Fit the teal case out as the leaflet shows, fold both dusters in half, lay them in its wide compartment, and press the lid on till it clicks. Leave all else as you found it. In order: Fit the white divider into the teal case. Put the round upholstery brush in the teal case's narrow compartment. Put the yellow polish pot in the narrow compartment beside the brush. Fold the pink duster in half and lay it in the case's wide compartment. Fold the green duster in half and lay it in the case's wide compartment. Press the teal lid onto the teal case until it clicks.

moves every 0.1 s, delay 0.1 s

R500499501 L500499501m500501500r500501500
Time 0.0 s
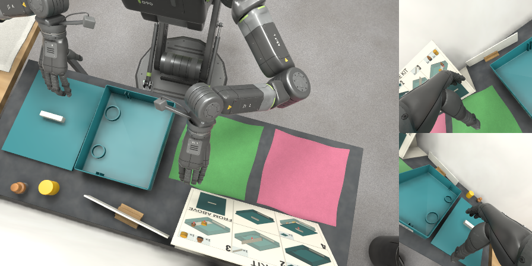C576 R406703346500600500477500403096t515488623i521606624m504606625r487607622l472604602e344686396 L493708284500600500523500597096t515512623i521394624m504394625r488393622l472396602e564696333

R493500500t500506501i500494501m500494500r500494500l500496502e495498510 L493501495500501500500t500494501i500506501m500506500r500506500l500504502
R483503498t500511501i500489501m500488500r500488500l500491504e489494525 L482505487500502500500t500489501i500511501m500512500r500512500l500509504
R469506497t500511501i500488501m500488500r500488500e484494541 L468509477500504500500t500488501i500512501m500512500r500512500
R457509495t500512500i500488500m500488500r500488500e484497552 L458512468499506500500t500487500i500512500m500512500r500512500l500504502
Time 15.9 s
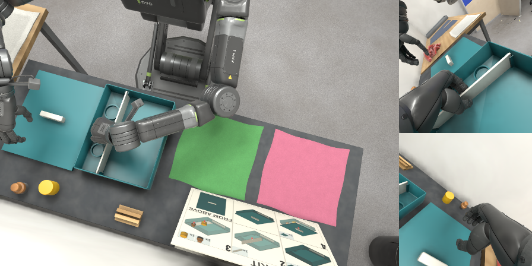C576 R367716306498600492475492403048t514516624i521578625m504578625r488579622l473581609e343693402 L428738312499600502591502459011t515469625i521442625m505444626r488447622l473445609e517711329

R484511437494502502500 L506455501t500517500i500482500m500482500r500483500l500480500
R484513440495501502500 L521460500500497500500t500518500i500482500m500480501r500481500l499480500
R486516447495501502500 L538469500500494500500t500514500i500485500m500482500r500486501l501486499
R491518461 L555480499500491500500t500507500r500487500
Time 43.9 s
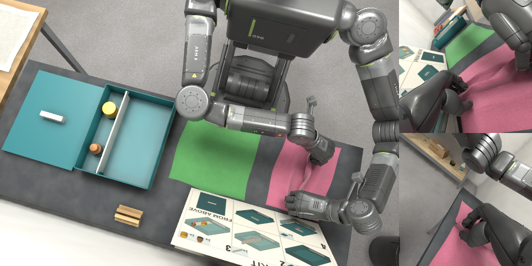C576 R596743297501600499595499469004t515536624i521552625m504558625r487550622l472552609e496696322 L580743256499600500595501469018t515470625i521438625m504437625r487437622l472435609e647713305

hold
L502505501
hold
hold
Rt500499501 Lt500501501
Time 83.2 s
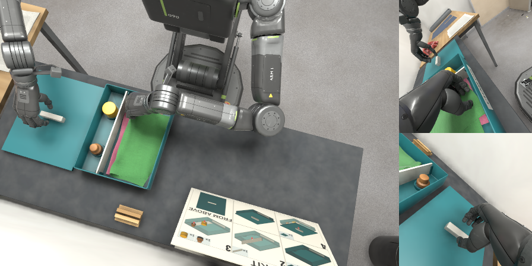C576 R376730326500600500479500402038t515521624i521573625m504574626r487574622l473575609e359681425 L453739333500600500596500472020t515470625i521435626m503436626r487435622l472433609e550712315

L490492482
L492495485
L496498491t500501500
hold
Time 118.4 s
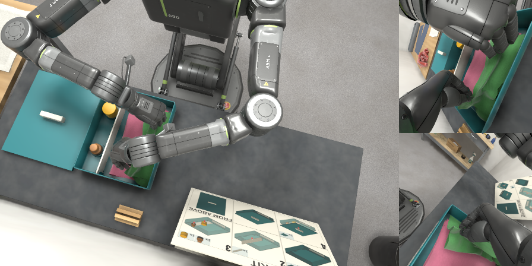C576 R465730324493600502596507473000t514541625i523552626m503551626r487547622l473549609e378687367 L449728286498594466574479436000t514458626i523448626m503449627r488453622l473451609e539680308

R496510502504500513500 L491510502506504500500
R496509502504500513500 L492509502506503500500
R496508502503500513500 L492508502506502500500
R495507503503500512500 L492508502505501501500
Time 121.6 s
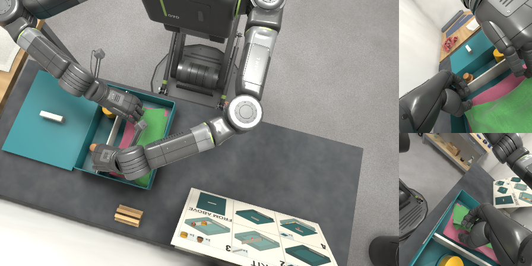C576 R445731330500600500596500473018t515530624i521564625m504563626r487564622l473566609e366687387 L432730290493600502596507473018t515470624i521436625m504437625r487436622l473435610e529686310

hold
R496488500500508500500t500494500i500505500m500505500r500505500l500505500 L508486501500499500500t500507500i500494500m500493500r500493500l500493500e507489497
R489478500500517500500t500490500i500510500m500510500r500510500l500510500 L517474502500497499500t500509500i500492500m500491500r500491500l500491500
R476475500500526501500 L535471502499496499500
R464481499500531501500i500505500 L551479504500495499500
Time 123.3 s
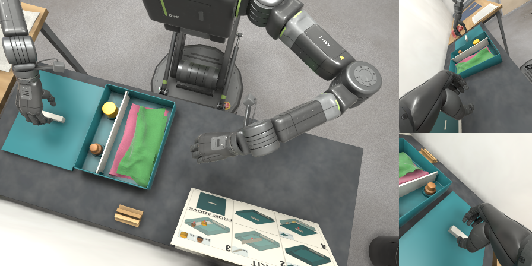C576 R379726326500600500480500402038t515521624i521573625m504573626r487574622l473576609e359679425 L512712293497600500600503499036t515478624i521428625m504428625r487428622l472426610e601676326

R491511500 L562492503500495498500
L558492504500495499500
L546494503500496499500
L532495502501497499500
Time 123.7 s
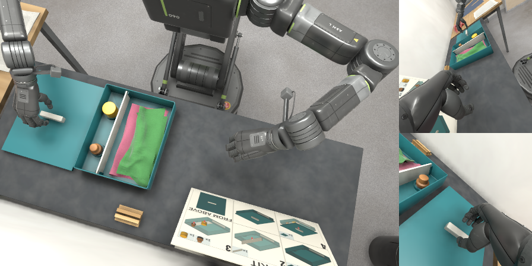C576 R376730326500600500478500402038t515521624i521573625m504573626r487574622l473576609e359680426 L536709294499600499600501506036t515479624i521428625m504428625r487428622l472426610e615677342

L516498501
L506498500
hold
hold
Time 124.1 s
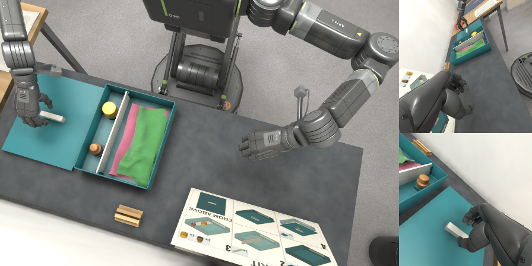C576 R376730326500600500478500402038t515521624i521573625m504573626r487574622l473576609e359680425 L542709294500600500600500508036t515478624i521428625m504428625r487428622l472426610e618677347

R501499501
hold
R500501501t500503500i500498500m500496500r500497500l500498500
R499507500t500506500i500495500m500494500r500495500l500496500
R498513500m500494500r500495500l500496500
R499516500t500505500i500495500m500494500r500495500l500496500
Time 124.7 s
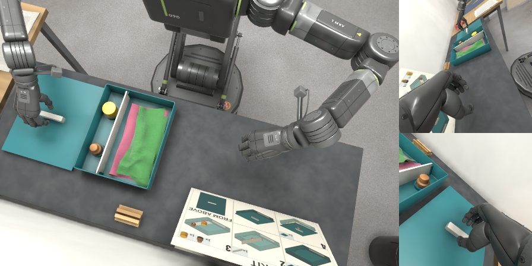C576 R376731326500600500479500402033t515523624i521571625m504570626r487571622l473574609e359680425 L542708294500600500600500508036t515478624i521428625m504428625r487428622l472426610e618677347

R500516501t500504500i500495500m500494500r500495500l500496500
R501512501t500504500i500495500m500494500r500495500l500495500
R500507501t500504500i500495500m500494500r500495500l500495500
R500503500t500499500i500495500m500494500r500495500l500495500
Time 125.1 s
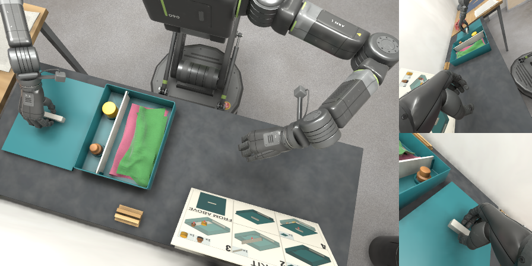C576 R375738326500600500479500402020t515528625i521565625m504563626r487565622l473569609e359681425 L542708294500600500600500508036t515478624i521428625m504428625r487428622l472426610e618677347

Rt500499500i500495500m500494500r500495500l500495500
Ri500495500m500498499r500495500l500495500
Ri500495500m500500499r500495500l500495500
Rt500503499i500499500m500498499r500494500l500494500
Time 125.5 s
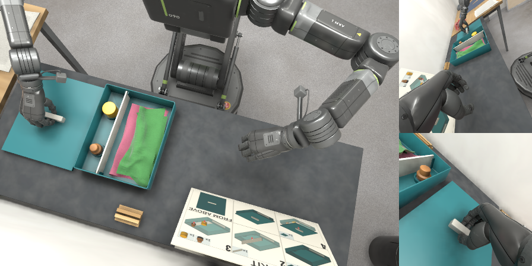C576 R375739325500600500479500402016t515527625i521559626m504557626r487559622l473562609e359682425 L542708294500600500600500508036t515478624i521428625m504428625r487428622l472426610e618677347

Rt501511497i500496498m500495499r500494500l500493500
Rt501519495i499492497m500493498r501497499
Rt502523493i499489496m501492497r501495498
Rm501493497r501495498
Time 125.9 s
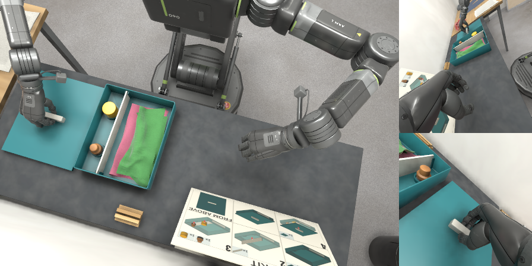C576 R375739325500600500479500402014t515529624i521558625m503557626r487555623l473555610e359682425 L542708294500600500600500508036t515478624i521428625m504428625r487428622l472426610e618677347

Rt502523493i499489496m501492497l500499500
R500499501500500500500
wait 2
R500485501
R500470501
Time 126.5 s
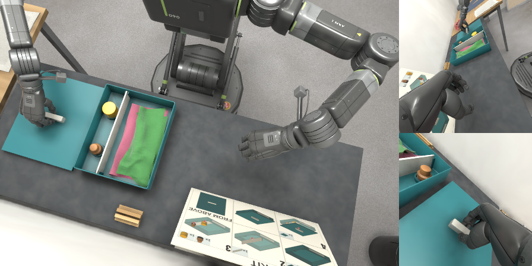C576 R375738325500600500479500402013t516529625i520558625m504556626r487555622l473553610e359682425 L542708294500600500600500508036t515478624i521428625m504428625r487428622l472426610e618677347

R501457500
R503453501t499522492i500487495
R509454499
R519461496
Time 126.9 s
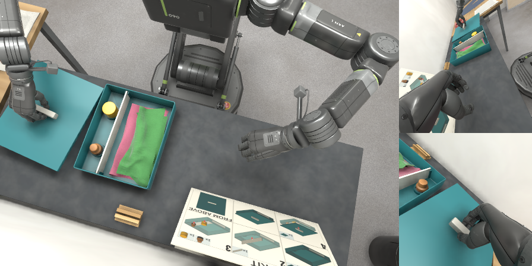C576 R376723326500600500479500402012t517530625i521559626m504556626r488553622l473553610e359680425 L542708294500600500600500508036t515478624i521428625m504428625r487428622l472426610e618677347

R536476491e499495476
R550491488500499501500t498522492e500496467
R558500486499499502500
R559503486
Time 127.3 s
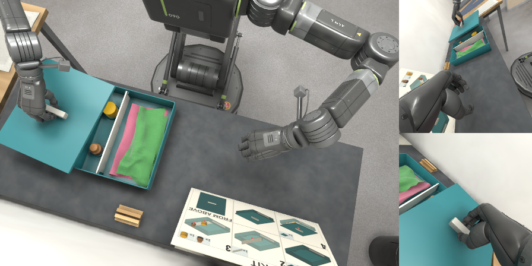C576 R391715322499600500480500402012t517530625i521558626m504556626r487553622l473553610e359678417 L542708294500600500600500508036t515478624i521428625m504428625r487428622l472426610e618677347

R559503486
R558502487499500501500t497522492
R559503487e517499444
R559503487
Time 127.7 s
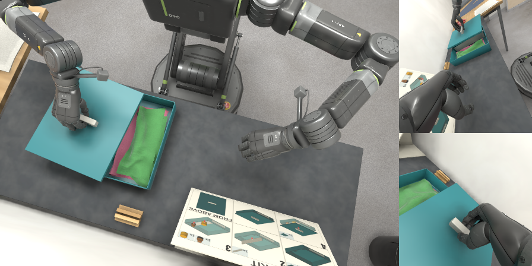C576 R415717315497600499479498402012t517530624i521558626m504556626r487553622l473553610e362679397 L542709294500600500600500508036t515478624i521428625m504428625r487428622l472426610e618677347

R558502487499499501500
R554502488
R544502491
R531501494e521498472
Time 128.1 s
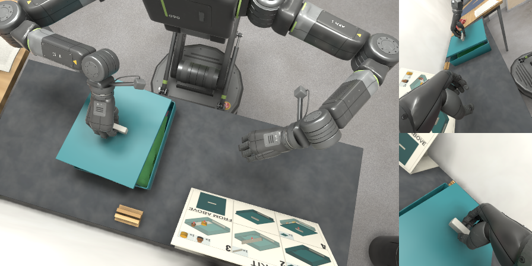C576 R437719310496600498480497402012t516530624i521558626m504556626r487553622l473553610e372679374 L542709294500600500600500508036t515478624i521428625m504428625r487428622l472426610e618677347

R516499498 L499499502
R505498500
hold
Rt496522493
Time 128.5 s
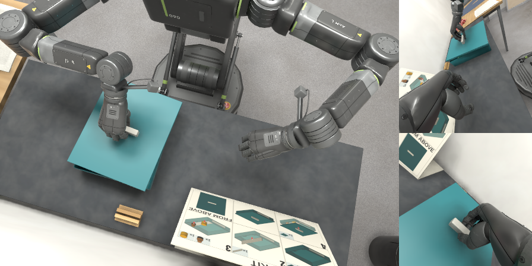C576 R444719309496600498480497402012t516530624i521558626m504556626r487553622l473553610e378679367 L542709294500600500600500508036t515478624i521428625m504428625r487428622l472426610e618677347

hold
hold
hold
R498498501
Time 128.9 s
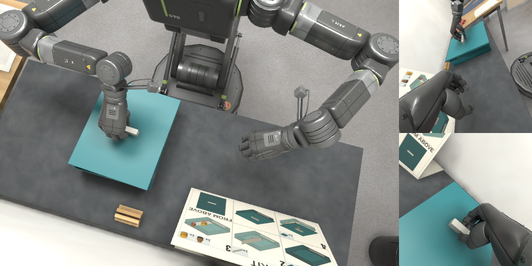C576 R443719308496600498480497402013t515529625i521557625m504556626r487554622l473553610e378679367 L542709294500600500600500508036t515478624i521428625m504428625r487428622l472426610e618677347

R497498501
hold
Ri500489496m500493497r501496498
hold
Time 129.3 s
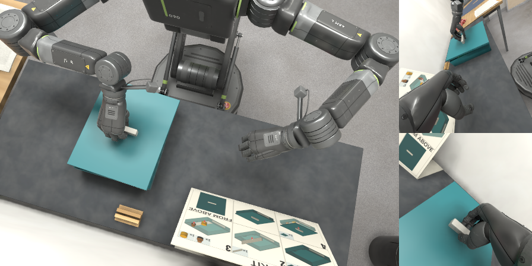C576 R443719308496600498480497402013t515529625i521557625m504556626r487554622l473553610e377679367 L542709294500600500600500508036t515478624i521428625m504428625r487428622l472426610e618677347

hold
R499499501500498501500
R498500501501496501500
R498502501
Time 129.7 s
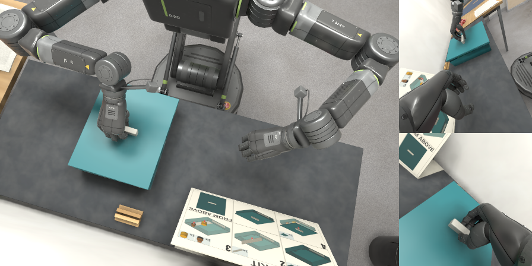C576 R443719308495600498482497402013t515529625i522557625m504556626r488554622l473553610e377679367 L542709294500600500600500508036t515478624i521428625m504428625r487428622l472426610e618677347

R499503501
R499504501
R499505501
R496503500
